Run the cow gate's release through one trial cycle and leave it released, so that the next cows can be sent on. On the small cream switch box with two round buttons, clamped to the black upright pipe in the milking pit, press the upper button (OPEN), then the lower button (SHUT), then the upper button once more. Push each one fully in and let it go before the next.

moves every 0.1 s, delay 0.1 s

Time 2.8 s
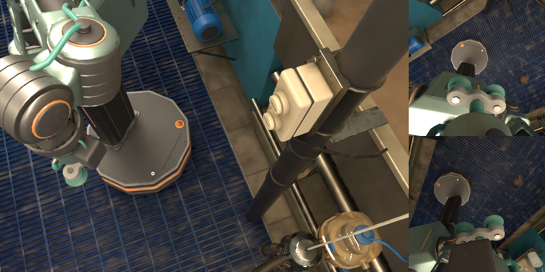C567 R454627290499600500457499410040e434600359 L482627393500600500458500409040e482600464

hold
R504502499500499500500
R510504498501498499500
R520508496502495498500 L500500500
R531513493504493497500
R540518492505491495500e504507472
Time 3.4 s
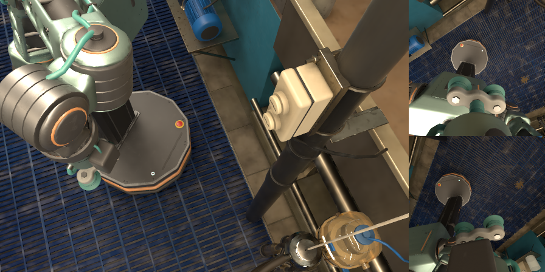C567 R460629289501600502462502408040e435601356 L482627393500600500458500409040e482600464

R547523493507489492500e498507465
R548525495508489489500e489508458
R546525498508490486500e482510452
R542523501508491484500e475513448
R538520505508492483500e471517444
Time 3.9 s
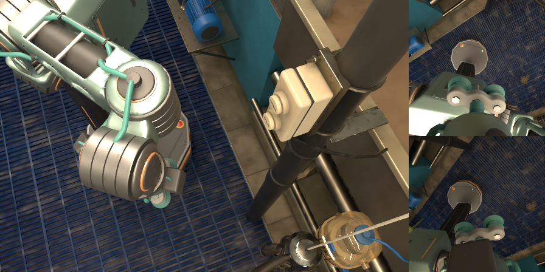C567 R487644285519597518483521404040e430607332 L482627393500600500458500409040e482600464

R534517507508493482500e466523442
R531514509508494481500e464529443
R528510512507495480500
R525507515506496480500
R522505517506496480500
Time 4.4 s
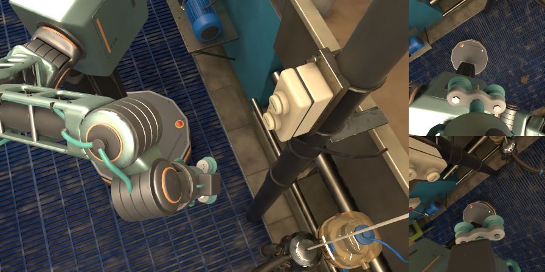C567 R502651290543585531502534406040e417618310 L482627393500600500458500409040e482600464

R520503518507497480500
R518501520507498480500
R516499522506498480500
R513498523506498479500
R511497525507498479500
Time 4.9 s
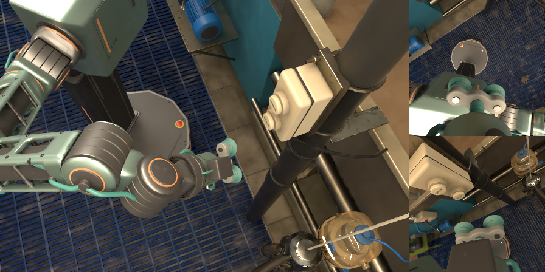C567 R513653301569559542521539411040e403642290 L482627393500600500458500409040e482600464

R508497527507498480500
R506497528507499481500
R504497529508500481500
R502497529508500481500
R500498527508500483500
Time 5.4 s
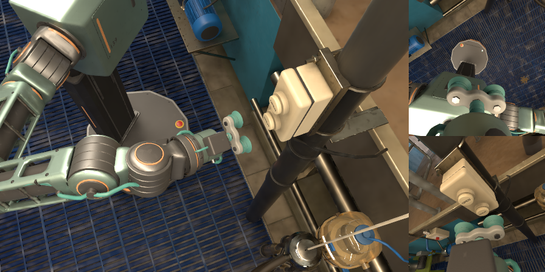C567 R516652314583530548534540415040e398654285 L482627393500600500458500409040e482600464

R498499525508500485500
R497500522508500487500
R497501518507501489500
R498501513505501492500
R498501508503501495500
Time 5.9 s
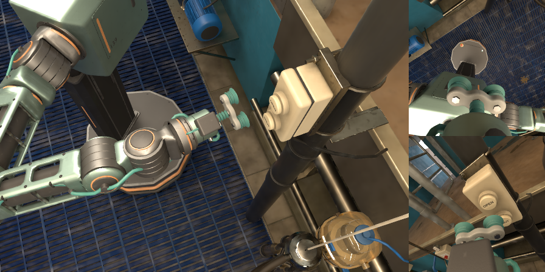C567 R516652325587504549543541420040e394663282 L482627393500600500458500409040e482600464

R499500505
hold
hold
hold
R508501504
R516502509
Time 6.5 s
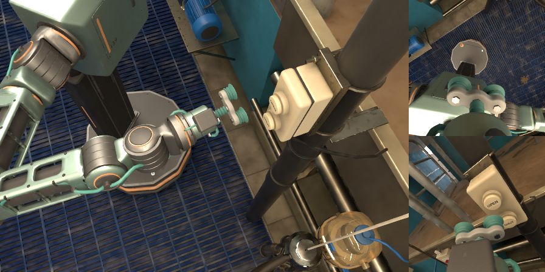C567 R515652327588500548544541420040e394665282 L482627393500600500458500409040e482600464

R523503512
R526503513
R524502511
R520501509
R516500507
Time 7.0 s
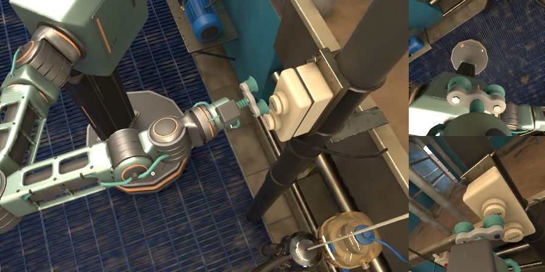C567 R527653332588501548544541420040e405660283 L482627393500600500458500409040e481600464

R514500506
R513500505
R513500505501500500500
R509500503
hold
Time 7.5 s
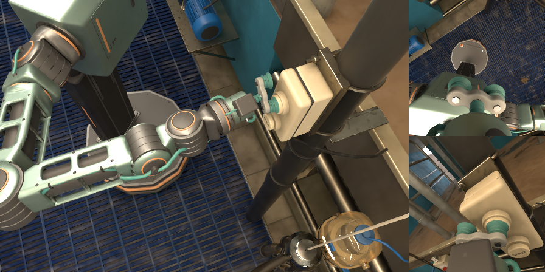C567 R534653335588500548544541420040e413657284 L482627393500600500458500409040e481600464

hold
hold
R507501502
R509501502
R509501502
hold
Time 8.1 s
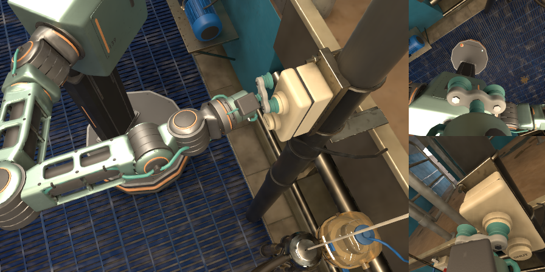C567 R534653335588500548543542420040e414657285 L481627393500600500458500409040e482600464

hold
R497501498
R486502493
R480505492
R480509493
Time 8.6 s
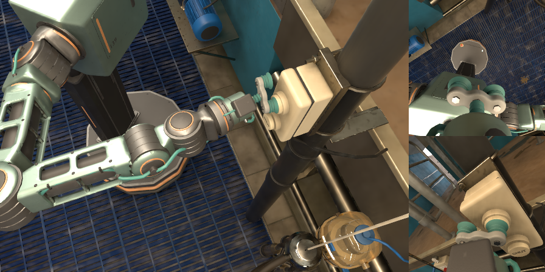C567 R532653334588500548543542420040e411658284 L482627393500600500458500409040e482600464

R484519494
R491529496
R499534499
R505534501
R511525504
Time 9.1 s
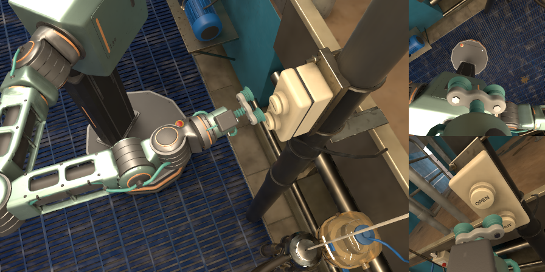C567 R525664332588500548544542420040e404664282 L482627393500600500458500409040e481600464

R514515506
R515506507
R516501507e518500502
R516499507
R516500505
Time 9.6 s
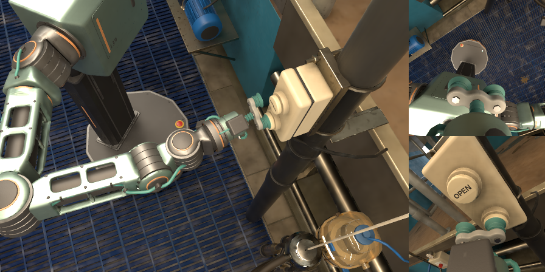C567 R532671335588500548544542420040e412666282 L482627393500600500458500409040e481600464

R511501503
hold
hold
R509501502
R507501501
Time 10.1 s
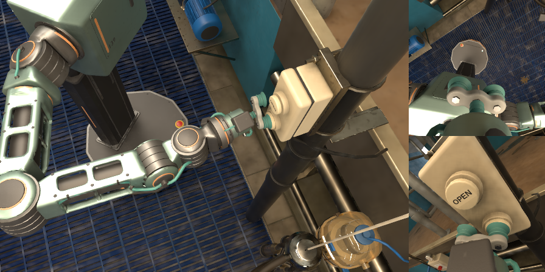C567 R534671336588500548543542420040e415665282 L481627393500600500458500409040e481600464

R498501497
R487501493499499500500
R481498491
R480491492
R484480495
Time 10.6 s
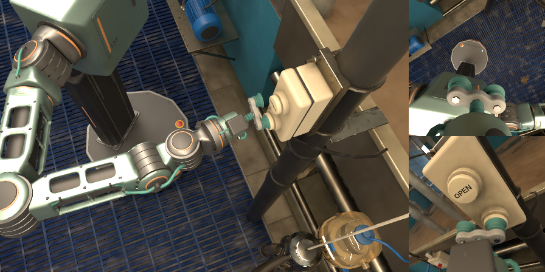C567 R530671334588500548544541420040e409666282 L483627393500600500458500409040e481600464

R490470498
R497465500
R504466502
R510475504
R513486505
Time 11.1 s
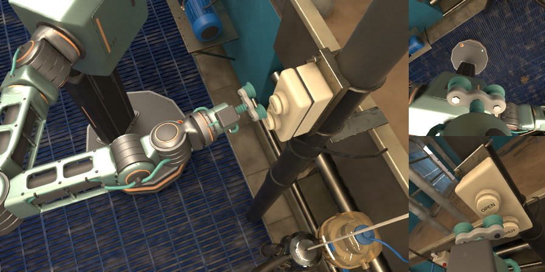C567 R526657332588500548544541420040e405661282 L482627393500600500458500409040e481600464

R515493505
R516498506
R516500507
R515501506
R511501504
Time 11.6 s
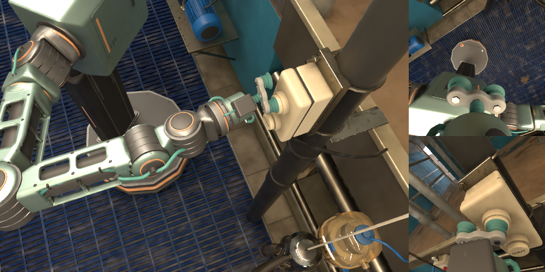C567 R533653335588500548544541420040e412657284 L482627393500600500458500409040e481600464

hold
R507501502
hold
R506501502
R499501499
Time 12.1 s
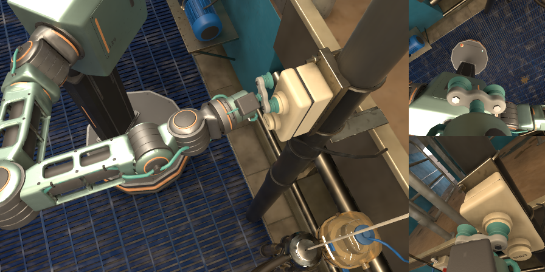C567 R534653335588500548544541420040e414656285 L481627393500600500458500409040e481600464

R488502496
R471502492e469513493
R455501490
R446499491
R444499493
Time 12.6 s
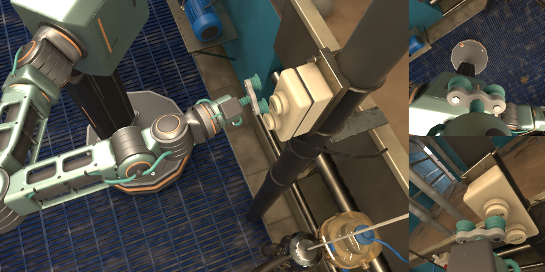C567 R524653333588500548544541420040e402661283 L483627393500600500458500409040e482600464

R445501495
R449501498
R460501500
R471501501
R484500501
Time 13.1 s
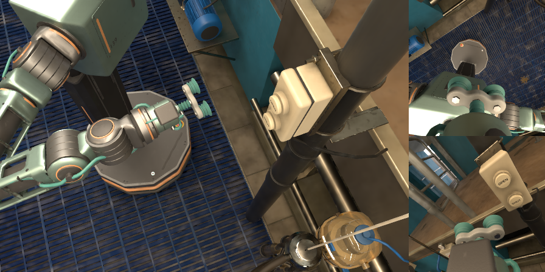C567 R497653331588500548544541420040e378673284 L482627393500600500458500409040e482600464

hold
hold
hold
hold
hold
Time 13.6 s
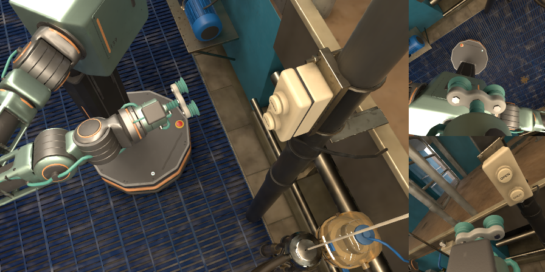C567 R493653332588500548544541420040e375676284 L482627393500600500458500409040e481600464

hold
hold
hold
R500500500
hold
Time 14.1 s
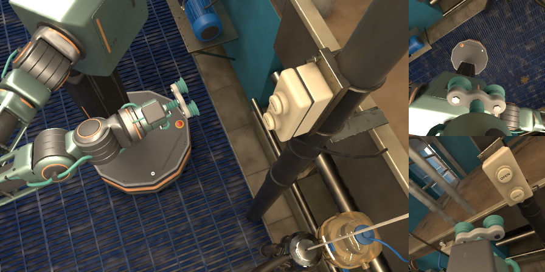C567 R493653332588500548544541420040e375676284 L482627393500600500458500409040e481600464

hold
hold
hold
hold
hold
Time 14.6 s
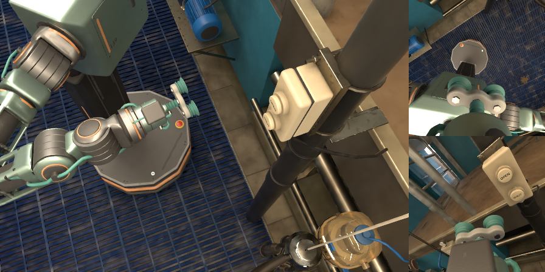C567 R493653332588500548544541420040e374676284 L482627393500600500458500409040e481600464

done
